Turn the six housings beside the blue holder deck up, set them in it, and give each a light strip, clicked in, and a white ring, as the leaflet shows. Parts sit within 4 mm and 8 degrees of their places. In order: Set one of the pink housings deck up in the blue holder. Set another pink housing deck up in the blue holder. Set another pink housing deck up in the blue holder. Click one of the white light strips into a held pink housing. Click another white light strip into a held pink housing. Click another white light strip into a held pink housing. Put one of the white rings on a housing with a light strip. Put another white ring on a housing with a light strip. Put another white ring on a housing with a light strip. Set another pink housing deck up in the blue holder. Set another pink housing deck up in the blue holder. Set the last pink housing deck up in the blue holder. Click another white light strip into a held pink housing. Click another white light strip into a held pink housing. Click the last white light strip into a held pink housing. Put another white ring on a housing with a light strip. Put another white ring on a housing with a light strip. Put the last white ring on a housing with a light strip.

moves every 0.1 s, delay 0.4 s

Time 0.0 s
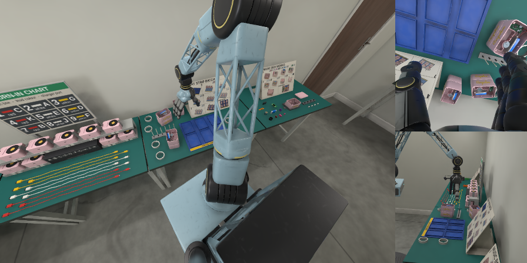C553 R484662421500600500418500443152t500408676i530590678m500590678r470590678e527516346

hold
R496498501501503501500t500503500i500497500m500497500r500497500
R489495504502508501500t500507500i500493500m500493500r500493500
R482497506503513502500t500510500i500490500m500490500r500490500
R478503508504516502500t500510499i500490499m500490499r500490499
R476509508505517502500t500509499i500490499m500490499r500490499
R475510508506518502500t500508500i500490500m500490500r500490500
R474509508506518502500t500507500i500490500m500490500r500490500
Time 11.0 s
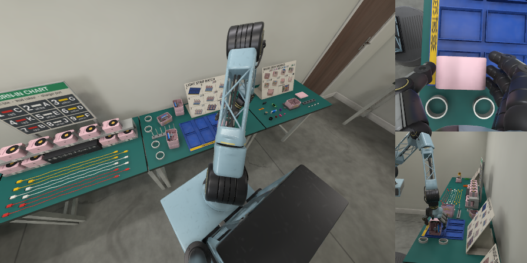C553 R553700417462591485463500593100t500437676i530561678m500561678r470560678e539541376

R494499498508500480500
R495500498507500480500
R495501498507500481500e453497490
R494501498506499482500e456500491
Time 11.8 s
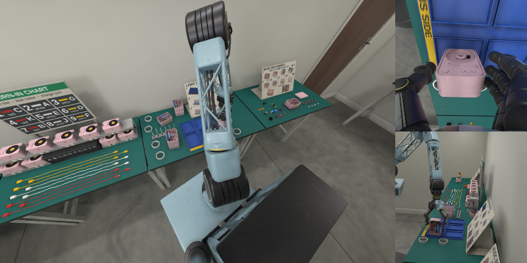C553 R551700416514599506463499593100t500437676i530561678m500561678r470560678e506532365

R496501499505500486500e438524493
R497502498505500486500
R497502498505500486500
R497502498505500485500
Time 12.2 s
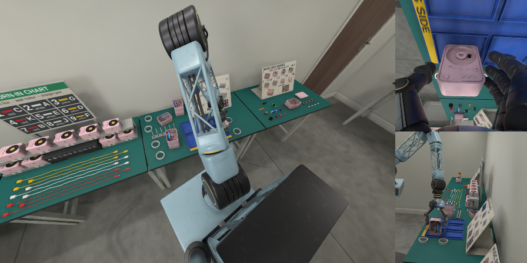C553 R549699416533593514463499593100t500437676i530561678m500561678r470560678e486536362

R496502498505500485500e427549482
R496502498505500484500e429554479
R497502499506500485500e433559476
R497502499506500485500
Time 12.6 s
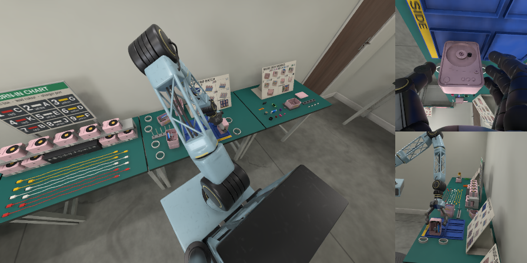C553 R548699416550584521462499593100t500437676i530561678m500561678r470560678e460548358

R497502499506500485500
R498502499505500485500e449569469
R498502499505500486500
R498502498506500486500
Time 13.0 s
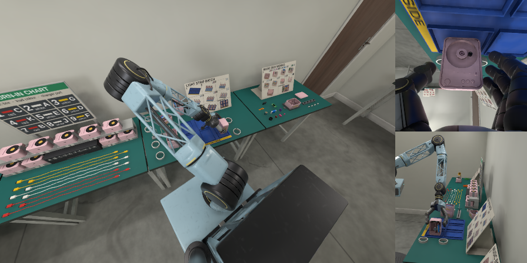C553 R548700415565571527462499593100t500437676i530561678m500561678r470560678e434570349

R497503498506500485500e466572464
R498502499505500486500
R499501500504499489500
R499501499503499492500
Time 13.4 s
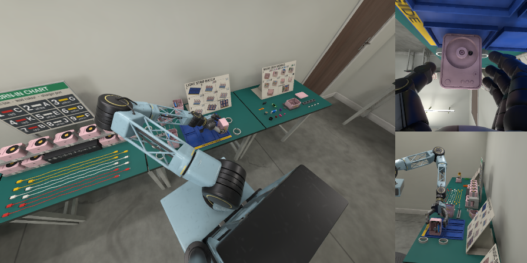C553 R547700415576557531463500593100t500437676i530561678m500561678r470560678e420590340

R499500499502500495500
hold
hold
hold
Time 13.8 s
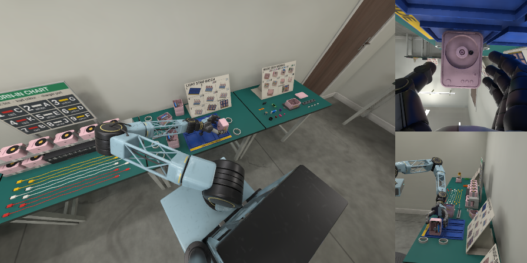C553 R546700415584541535462500592100t500437676i530561678m500561678r470560678e409615327

R503501502t500504500i500499500m500499500r500499500
R507503504t500508500i500495500m500495500r500495500
R508503505500499499500t500511500i500492500m500492500r500492500
R506502504t500510500i500489500m500489500r500489500
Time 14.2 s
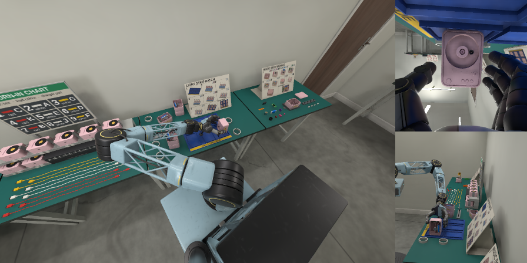C553 R546700415586538535462500593100t500437676i530561678m500561678r470560678e408622324

R503501502i500489500m500489500r500489500
R502500501t500505500i500495500m500495500r500495500
Rt500499500i500501500m500501500r500500499
Rt500511499i500496500m500496500r500496500
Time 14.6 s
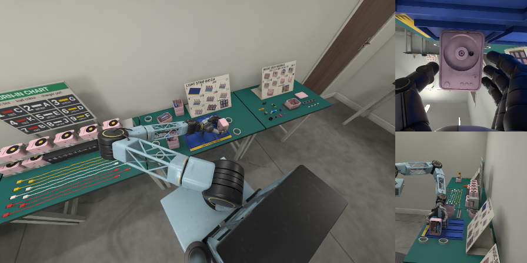C553 R548701416586537536461500592087t500445676i530555678m500555678r470555678e409624326

Rt500522497i500490499m500490499r500490499
Rt500530494i500484498m500485498r500485498
Rt500528495
Ri500483498m500484498r500483498
R499499500499501500500t500524496i500485499m500485499r500485499
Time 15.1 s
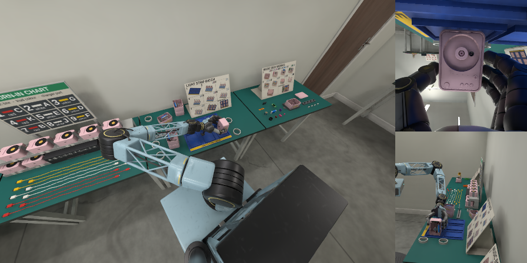C553 R549701417586537536461500592078t500448676i530550678m500550678r470550678e409625327

R494491501498504503500t500523496i500486498m500486498r500486499
R489483502497508507500t500522497m500487499r500487499e508450513
R485482503497511511500i500487499e513438517
R482487503496513513500t500521497e519436521
R480489504497514514500m500488499e524434522
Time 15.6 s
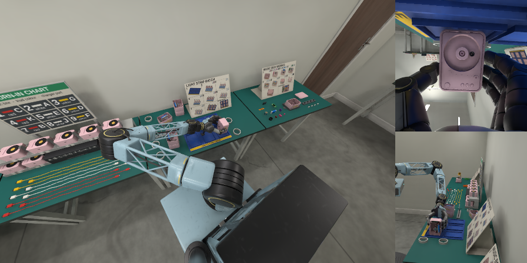C553 R549701417586538535462501593076t500450676i530549678m500549678r470549678e409620328

R481490504497515514500
R481489503498515514500r500488499
R480490503498515514500
R480492503499514515500
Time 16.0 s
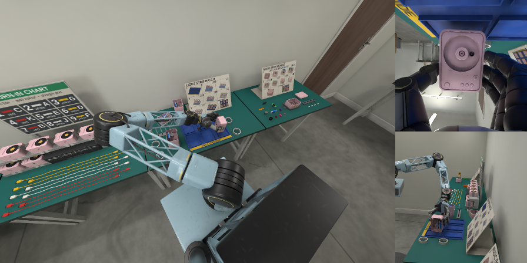C553 R542695417583552519477501597076t500449676i530549678m500549678r470549678e416595335

R481493504500514515500
R482494503501515515500
R481495503501515514500
R481496502502515514500
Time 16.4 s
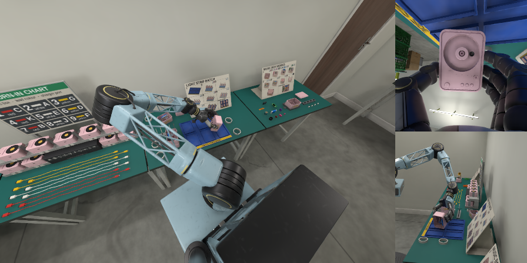C553 R533691418574568501498500600076t500449676i530549678m500549678r470549678e428574343

R481498502503514515500
R482498502503514515500
R482499502504515514500
R482501502505515514500
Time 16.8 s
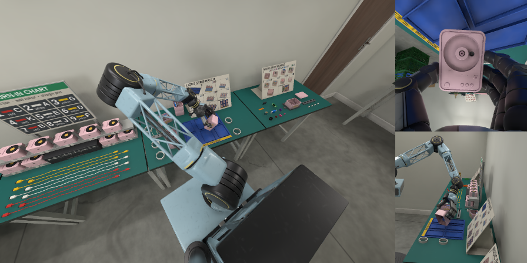C553 R525689419558581489518500598076t500449676i530549678m500549678r470549678e439561348

R481503501506514514500e521482505
R482503501506514513500
R481504501507515513500
R482505501508515513500
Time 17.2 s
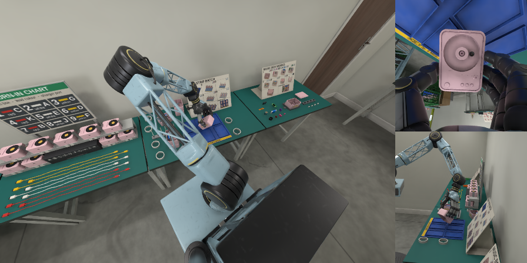C553 R517689420538591484538500593076t500449676i530549678m500549678r470549678e450552351

R483506500509514512500
R481508500509514511500
R480509500509514511500
R482510500510514511500
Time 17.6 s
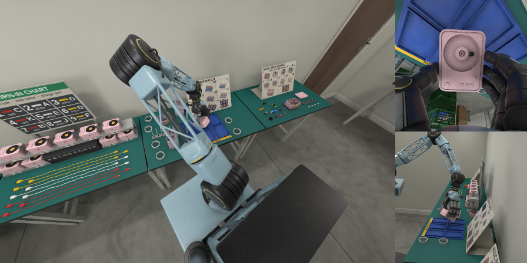C553 R510691420520597487554500584076t500449676i530549678m500549678r470549678e456547352

R482511499511514510500e519486500
R481512499511515509500e514490499
R480512499511514509500e516491501
R484510500511512507500
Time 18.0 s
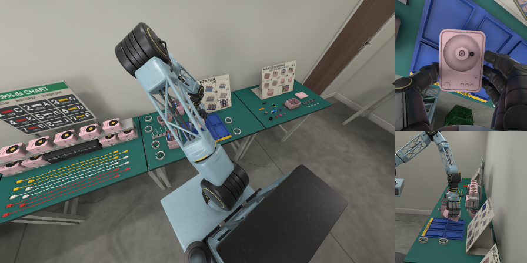C553 R501694421503600497570500572076t500449676i530549678m500549678r470549678e463541352

R488508499509510505500
R488508499508509505500
R488509499507508505500e502501503
R490510499507508504500e486508500
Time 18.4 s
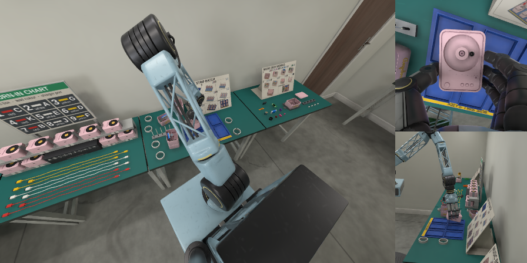C553 R493699421491599513583500556076t500449676i530549678m500549678r470549678e470536352

R489511498507507503500e471515495
R492508499506506502500e472514494
Re483508496
hold
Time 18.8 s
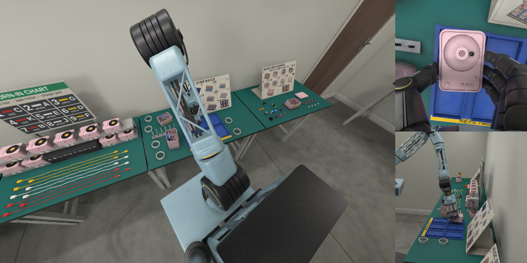C553 R487703421486595527590501543076t500449676i530549678m500549678r470549678e471536353

hold
hold
R499501499
R498502499
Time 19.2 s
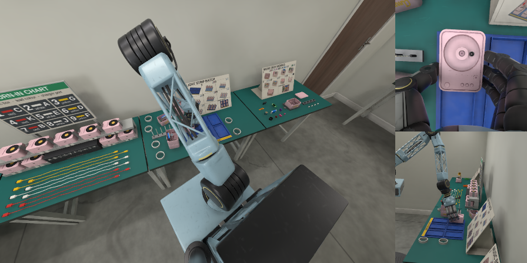C553 R484706421486593534593500537076t500449676i530549678m500549678r470549678e465539352

R497503498
R497503498501500500500
R498504499
R499505500
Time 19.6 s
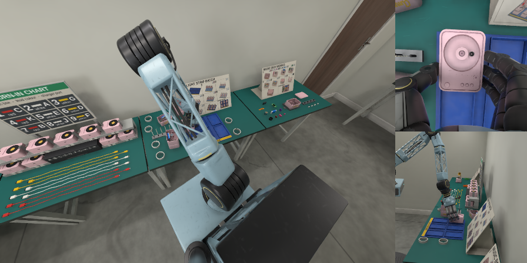C553 R484706421486593534593500537076t500449676i530549678m500549678r470549678e464540352

R500505501
R500505500
R500506499
R500506499
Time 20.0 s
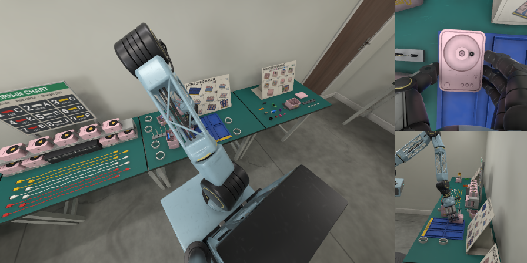C553 R483708421486593535593500537076t500449676i530549678m500549678r470549678e462541352

R500499500
R500499500
hold
hold
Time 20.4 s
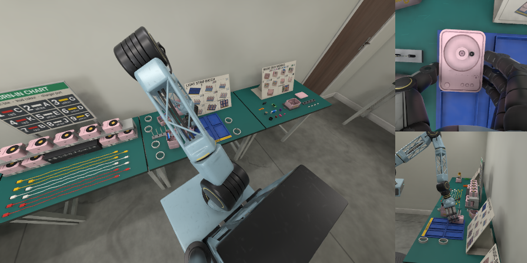C553 R483710421486593535593500537076t500450676i530549678m500549678r470549678e460544353

hold
hold
Rt500512499i500493500m500493500r500493500
R500499500t500501500i500499500m500499500r500499500
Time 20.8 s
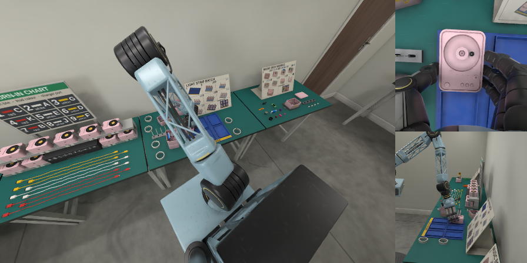C553 R483709421486593535593500537076t500449676i530549678m500549678r470549678e460543353

Rt500499500i500501500m500501500r500501500
hold
Rt500500499i500501500m500501500r500501500
Rt500499500i500501500m500501500r500501500
Rt500496500i500505500m500505500r500505500
R500497499t500491500i500508500m500508500r500508500
R500485500
R500471500499499500500
R500464502499496500500t500498500
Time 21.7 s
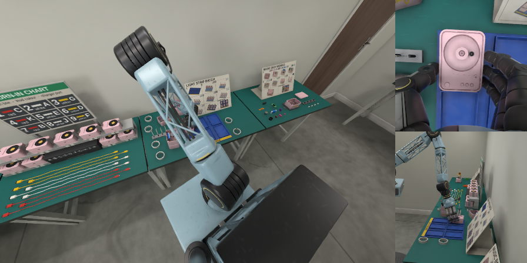C553 R483709421486593535593500537082t500446676i530552678m500552678r470552678e460543352

R499466505498493500500
R496476509497488499500e526481495
R496485511496484498500e512494501
R496493511495482498500e502503505
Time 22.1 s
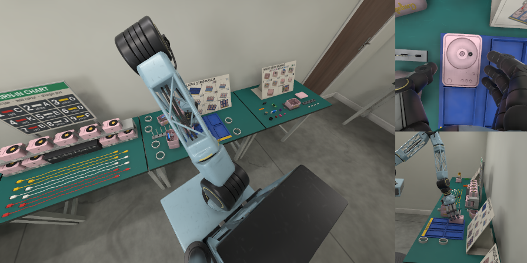C553 R483701421486593535592500538096t500439676i530558679m500558678r470558678e465537350

R496495512494481498500
R496495512495481497500
R495495512495481496500
R494495512496481496500
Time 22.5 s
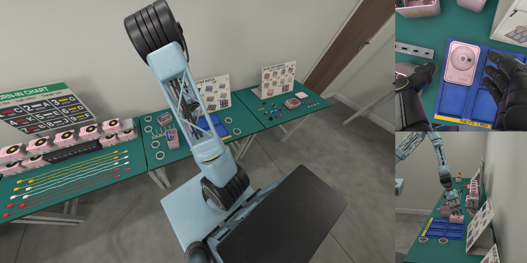C553 R481692424482594528584500555097t500439676i530559678m500559678r470559678e476529347

R495495513496480496500
R494496512496480496500
R494495512496481496500
R494495512497481496500e490511507
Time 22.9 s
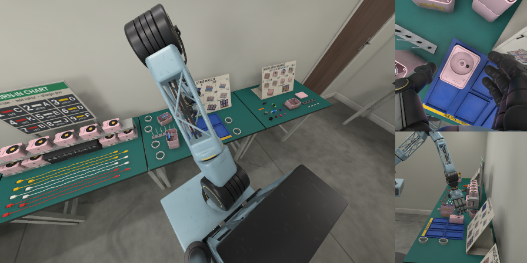C553 R479690430480597514563502578097t500439676i530559678m500559678r470559678e473532350

R494495512498481496500
R493496512498481495500
R493496512498481495500
R494495511498481495500
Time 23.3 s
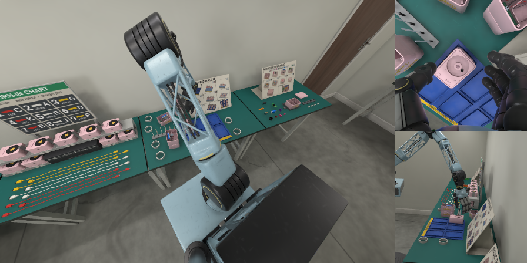C553 R477688434484599503539503592097t500439676i530559678m500559678r470559678e470537353

R494495511499481495500
R493495512499481495500
R493496511499481494500
R494496511500481494500e489509500
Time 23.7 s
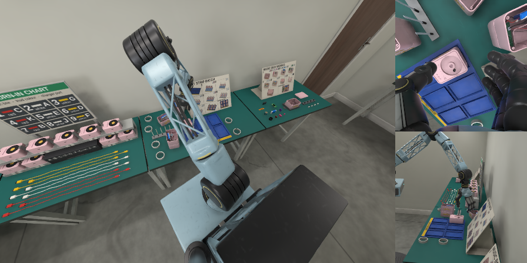C553 R475686439491600497512504599097t500439676i530559678m500559678r470559678e466541356

R493495511501481494500e489508499
R494495511501481495500e491506499
R494496511501481495500e493505499
R494496510502481494500
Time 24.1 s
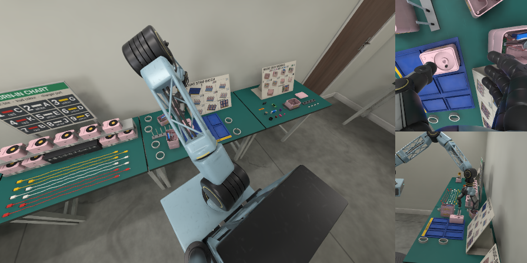C553 R472684444500600494484506599097t500439676i530559678m500559678r470559678e463545356

R493495510502481494500
R494495510502481495500
R495495511503481495500
R495495511503481495500
